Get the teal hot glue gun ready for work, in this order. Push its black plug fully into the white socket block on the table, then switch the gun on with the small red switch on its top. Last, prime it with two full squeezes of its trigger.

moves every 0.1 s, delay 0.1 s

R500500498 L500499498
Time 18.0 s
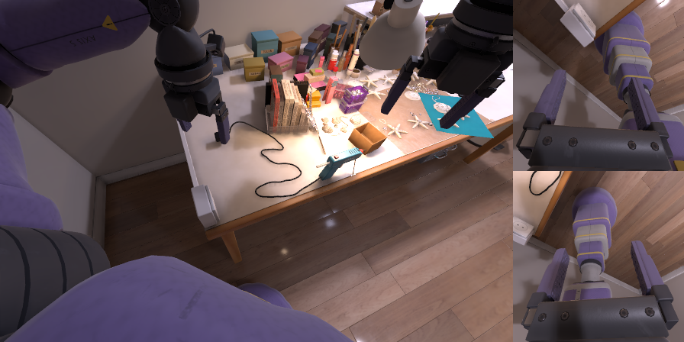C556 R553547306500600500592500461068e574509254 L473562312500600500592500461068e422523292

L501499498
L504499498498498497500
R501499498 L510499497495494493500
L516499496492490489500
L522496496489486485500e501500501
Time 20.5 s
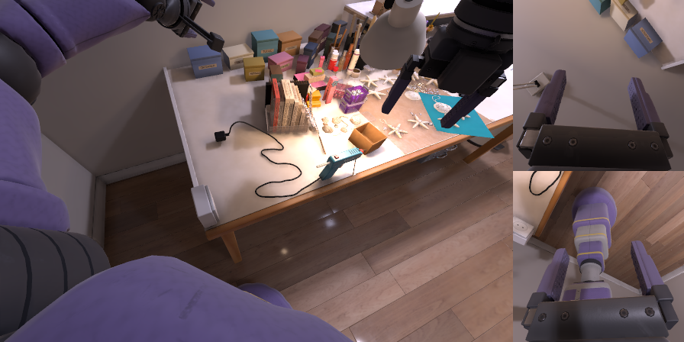C556 R553547306500600500592500461068e574509254 L462546388523549584439575473068e427524296

L480521478464471462500e506497503
L489513477467474463500
L496504477471478466500
L501500478475483470500
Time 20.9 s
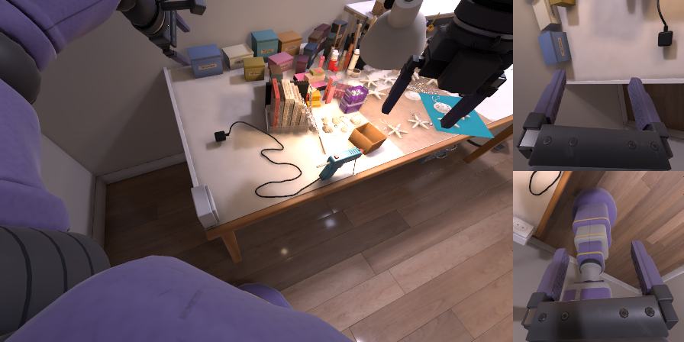C556 R553547306500600500592500461068e574509254 L453556380529575559506560420068e427524296

L503495480478486473500
L504492483481489476500e506498502
L505491486485492480500
L504491488489494485500
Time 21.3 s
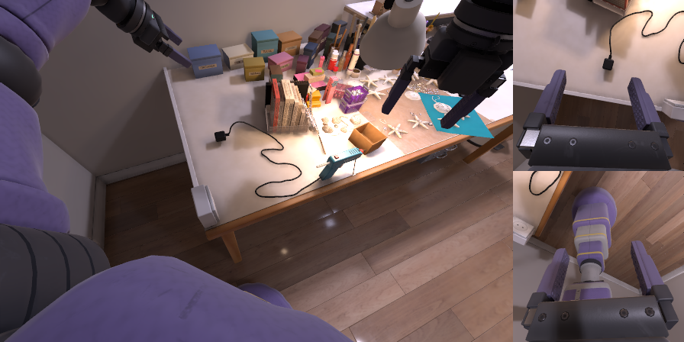C556 R553547306500600500592500461068e574509254 L453555372551576541543519412068e427525296

L503493491493496489500
L502496494496498494500
L502498495498500498500
hold
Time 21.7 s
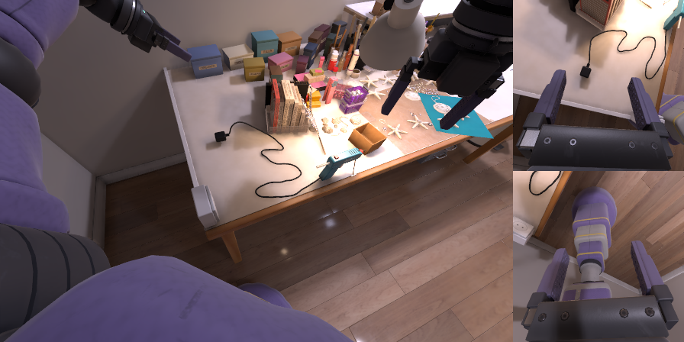C556 R554547306500600500592500461068e574509254 L454553370561571536551500414068e426525296

hold
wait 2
R500501498 L501500497
R500504498e498508504 L501503497e505506504
R501508498e499515505 L501507497e505513504
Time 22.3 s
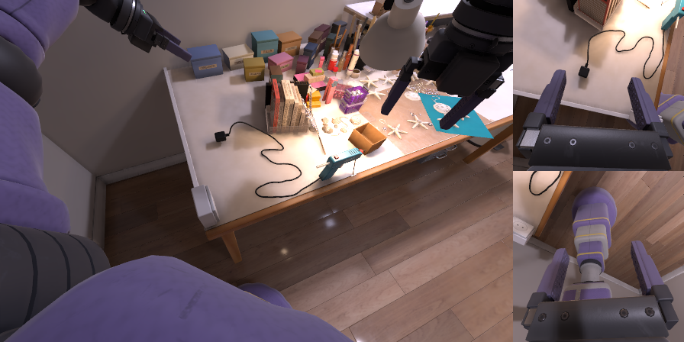C556 R553547306500600500592500461068e574509254 L455553369561571535550500414068e427525296

R501512498e500519505 L501511497e504518504
R500515498e500521505 L501515497e504521504
R500519498e500524505 L501519497e503524504
R501523498e501527505 L501523497e503527504
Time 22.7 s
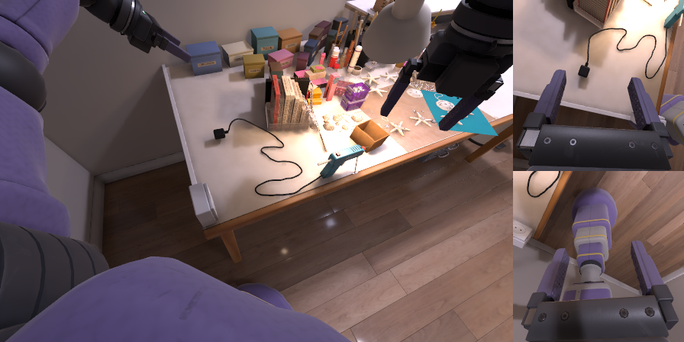C556 R553548305500600500592500461068e574512254 L454553369561571535550500414068e426527295

R501524498e501527505 L501523497e503526504
R500522498e501526504 L502521497e503525504
R500520497e500524505 L501519497e503524504
R500519497e500523505 L501518497e503523504
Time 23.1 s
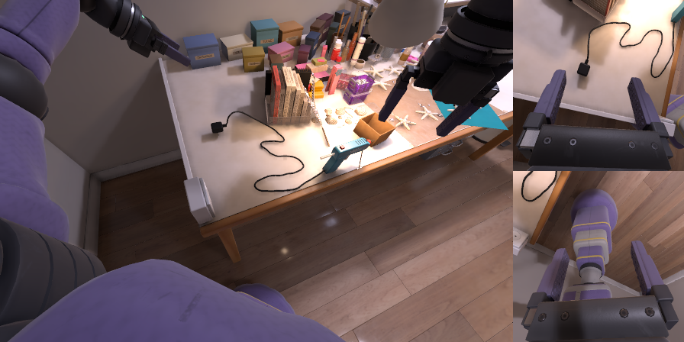C556 R553549304500600500592500461068e575514254 L454554368561571535550500413068e425530294

R501517498e499522505 L501518497e504522504
R501517498e499521505 L501517497e504520504
R500516498e499519505 L501515497e503518504
R500518498e499520505 L501517497500500500500e503520504
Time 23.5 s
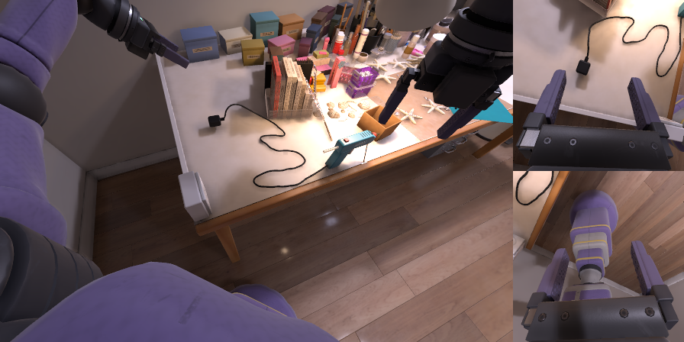C556 R552549303500600500592500461068e576516253 L453555366561571535550500414068e423531293

R501519498e500522505 L501518498e504522505
R501518498e500522505 L501518498e504522505
R500518498e500521505 L501517497e503521504
R500515498e499518505 L501514497e503518504
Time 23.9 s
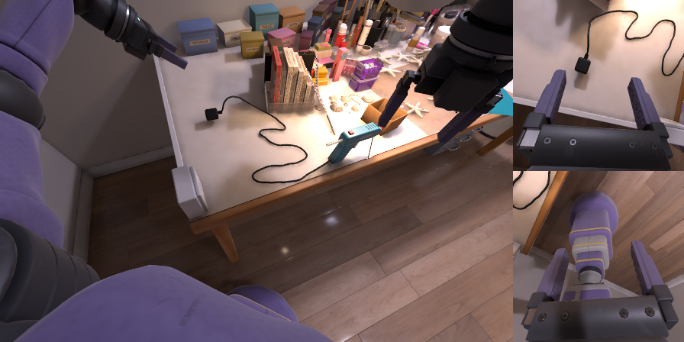C556 R552549301500600500592500461068e576516252 L453554365561571535550499413068e422532292

R500514498e499518505 L501515497e503518504
R500515498e499518505 L501515498e503518504
R501519499e500521505 L501518498e503521504
R501517499e500521505 L501517498e503521504
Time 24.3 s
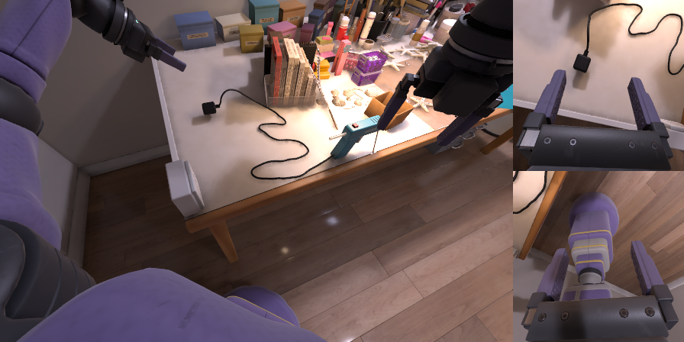C556 R551549300500600500592500461068e577517252 L452554363561571535550500414068e421533291

R500516498e500520505 L501516498e503519504
R500517498e500520505 L500516497e502519504
R500517498e500520505 L500516497e502520504
R500517498e500521505 L501517498e503522504
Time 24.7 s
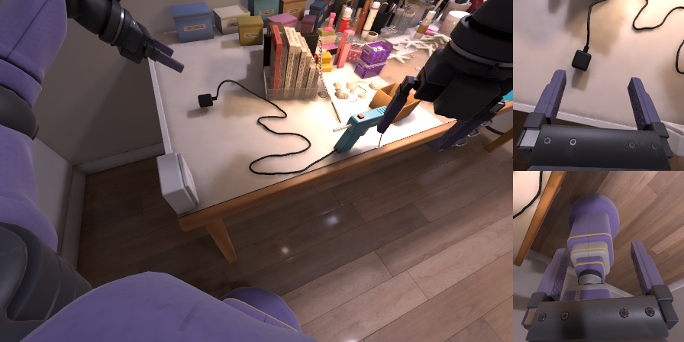C556 R550549298500600500592500461068e577518251 L451554362561571535550500413068e420534290

R501518498e501522505 L501518498e503522504
R501516498e500520505 L501515498e503519504
R500515498e500519505 L501514497e502518504
R500516498e500519505 L501515497e502520504
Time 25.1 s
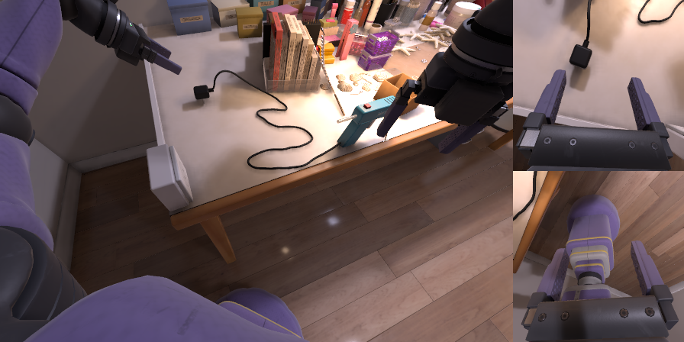C556 R549549296500600500592500461068e577519250 L450554360561571535550500414068e418535288

R500518498e501522505 L500517498e503522505
R500518498e501523506 L500518498e503522504
R500515498e500520506 L501515498e502520504
R500515498e500520506 L501514498e503521505
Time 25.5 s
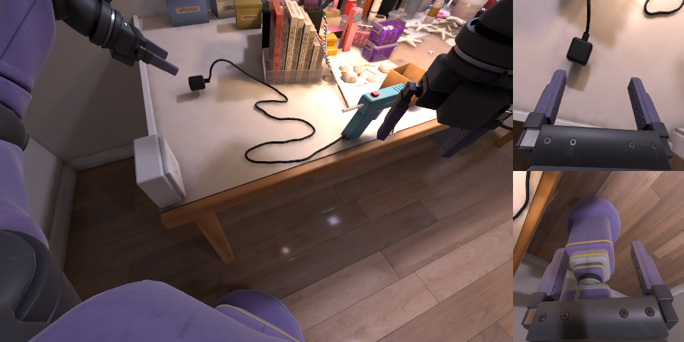C556 R548549294500600500592500461068e577520250 L450554357561571535550500413068e417536286

R500514498e500521507 L500513498e503523505
R501509499e499517506 L501509497e504519505
R500505498e499511505 L501504497e504512503
Re499506503 Le504505503
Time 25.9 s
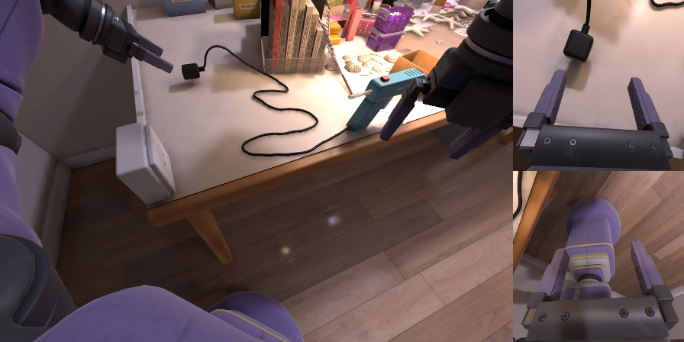C556 R547546292500600500592500461068e577520249 L448551355561571535550500414068e416536285

hold
R501500499
hold
hold
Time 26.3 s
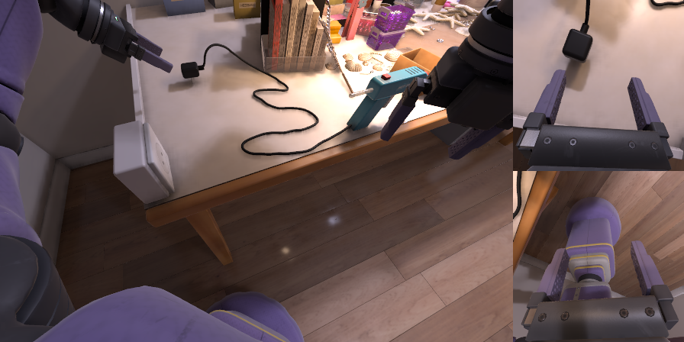C556 R547546291500600500592500461068e577521249 L449551355561571535550500414068e416537285

R500500498 L501504508501500500500
L503509518
L505511521
L505511519500501500500
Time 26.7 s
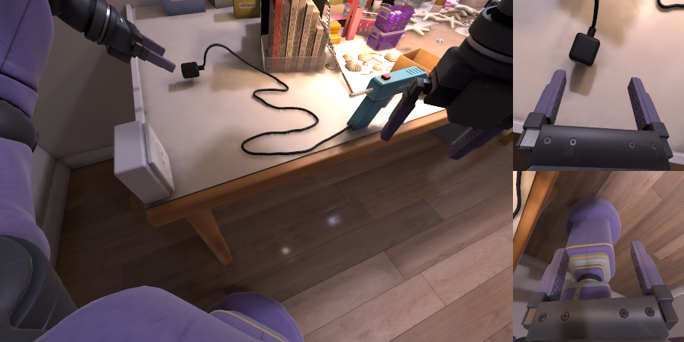C556 R547546291500600500592500461068e577521249 L449553359562570536550500413068e420537289

L509512513
L513513507501500500496
L512512504
L510510502500499501490
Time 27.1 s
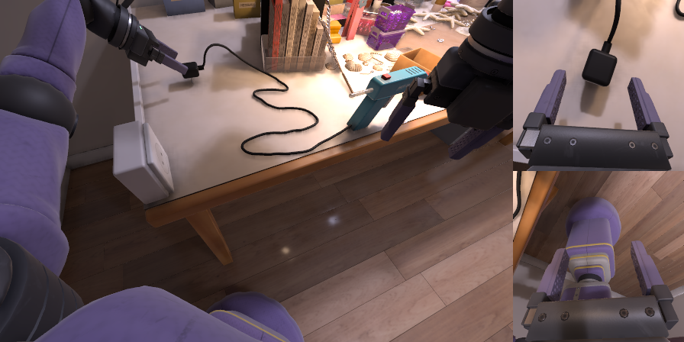C556 R547546291500600500592500461068e577520249 L452559366563570535549500413068e429536294

L508508501
L506505500
L504502498
hold
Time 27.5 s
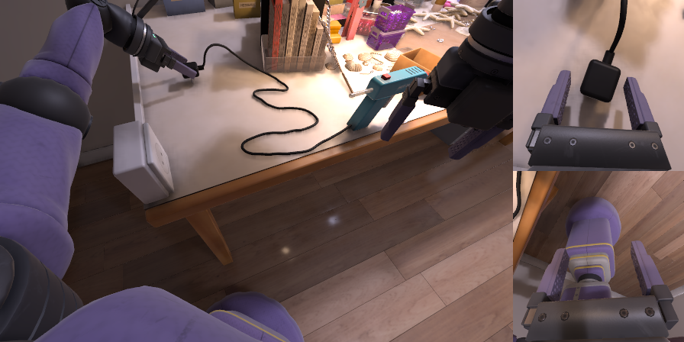C556 R547546291500600500592500461068e577520249 L456563368562570535549500413058e432538296

hold
L501499497501500500460
L501499497501500500460
L501499497500500500460
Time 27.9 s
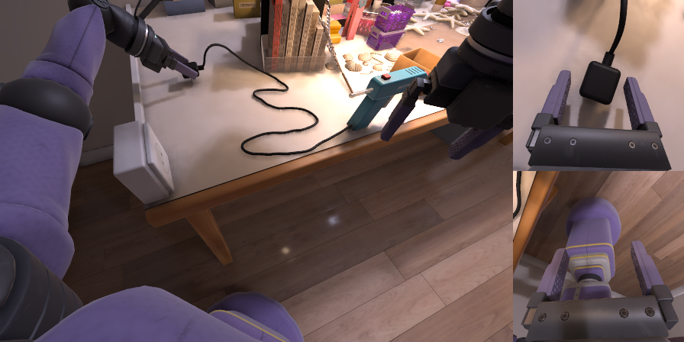C556 R547546291500600500592500461068e577521249 L456563368562570535549501413058e432538296

L501499497500500500460
L501499496500500500460
L501499496500500500490
L501499497500500500490
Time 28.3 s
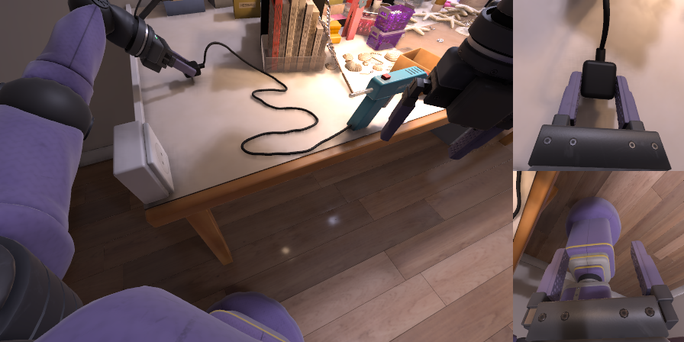C556 R547546291500600500592500461068e577521249 L456563368562570535549500413035e432538296

L501499497500500500490
hold
hold
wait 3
L501491496
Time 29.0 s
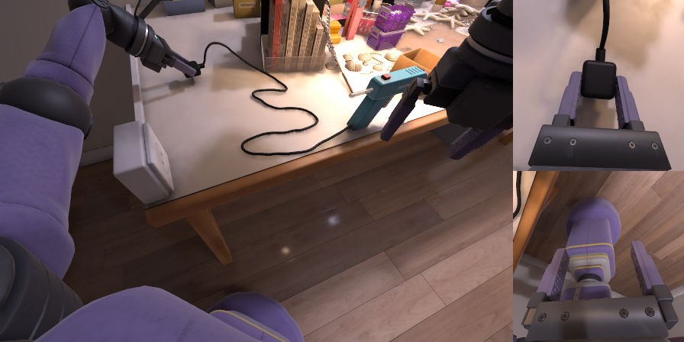C556 R547546291500600500592500461068e577521249 L456563368562570535549500413035e432538296

L501483494
L503477489
L504474486
L503483490
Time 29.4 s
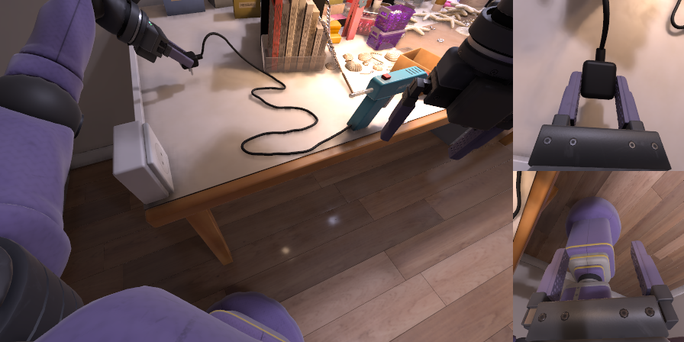C556 R547546291500600500592500461068e577521249 L457555366561571535549501413035e430537295

L502494495
hold
hold
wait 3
L501498495
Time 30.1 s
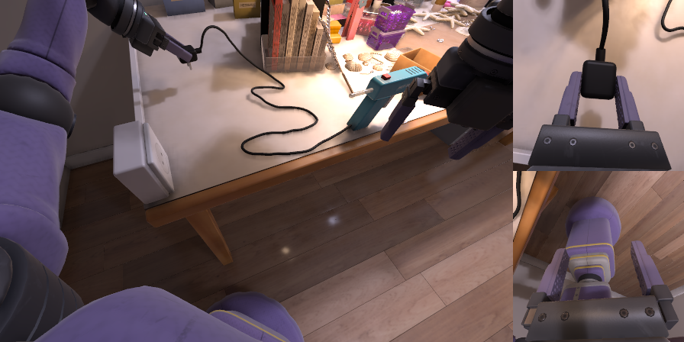C556 R547546291500600500592500461068e577521249 L457552365562570535549500413035e428536294

hold
hold
hold
hold
Le500494501
